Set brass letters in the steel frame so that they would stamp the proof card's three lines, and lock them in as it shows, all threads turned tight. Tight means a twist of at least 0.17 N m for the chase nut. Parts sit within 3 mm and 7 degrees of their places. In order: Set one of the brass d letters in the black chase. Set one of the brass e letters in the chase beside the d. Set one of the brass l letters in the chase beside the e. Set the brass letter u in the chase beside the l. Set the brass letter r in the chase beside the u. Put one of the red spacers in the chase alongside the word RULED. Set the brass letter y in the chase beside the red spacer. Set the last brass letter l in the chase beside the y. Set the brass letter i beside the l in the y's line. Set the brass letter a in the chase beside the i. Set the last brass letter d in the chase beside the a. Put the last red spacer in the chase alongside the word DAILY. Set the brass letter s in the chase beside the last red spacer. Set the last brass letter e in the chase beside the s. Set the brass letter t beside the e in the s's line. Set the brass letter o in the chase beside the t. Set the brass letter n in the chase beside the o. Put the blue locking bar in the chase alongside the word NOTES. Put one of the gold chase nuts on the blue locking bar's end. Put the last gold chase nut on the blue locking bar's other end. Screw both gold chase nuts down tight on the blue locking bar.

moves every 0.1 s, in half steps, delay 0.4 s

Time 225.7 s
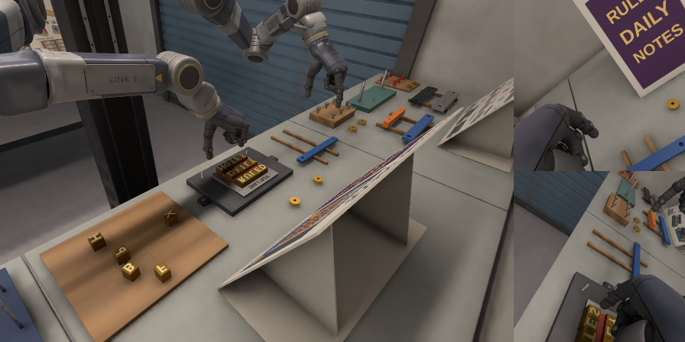C536 R490592402497600503580500560048t515505623i515591625m506543574r490540566l479539559e422529323 L550573438497600497426500567049t515497624i515409625m506457575r490460566l479461560e504561518

R581504526514574496500t500503499i501497499m500500499r500500499l500500499e566530575 L520542510491502509500t500496498i500501499m500500499r500500499l500500499
R573508523511566495500i501496499m500501500r499500500l501500500e557524573 L520542510491500509500t501497499i501504499m501500500r499500500
R567514519509558496500t500502499i500499498m500501500e550520574 L518544509490500507500t501497499
R558522519508550494500i500497500m500500501l500500501e542518571 L514546507492500506500r500500501
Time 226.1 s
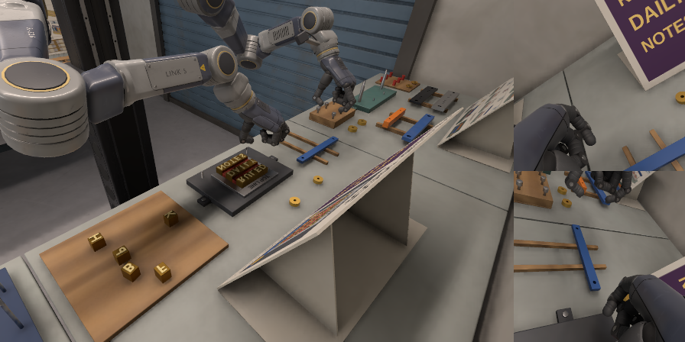C536 R512592409499599516600501504026t516518607i516576608m506543574r490540566l479539559e439539335 L557582441490599490427500568029t516484609i516425608m506457575r490460566l479461560e498566517

R545528516506542493500t500498500i500498500 L511544504492500506500t500498500i500501500
R532532511505532496500t500501499i501494498m500499498r500500498l500500499 L506540504494502505500t500501500i500501500
R519534507503524496500t501500500i500499500m500500499r501500500l501500500 L504534503495502504500t500498499i501504499m500500498r500500498l500500499
R508532503503518496500t500504499i500497499m500500499r501500499l501500499 L498528501497500504500t500500499i500501500m499500500r500500499l500500501
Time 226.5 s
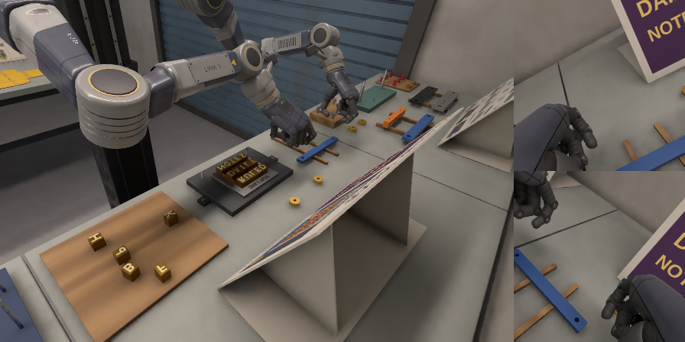C536 R530594414510597523589501455021t516522606i517572608m506544574r490540566l479539559e452544351 L562592443484597483428500569021t517479607i517429607m506457574r490460566l479461559e495570515

R501520502501510497500t500501501i499502501m500500501r500500501l500500501 L497514499t500499500i499499500r500500501l500500501
Lr500500501
Ri500502501
hold
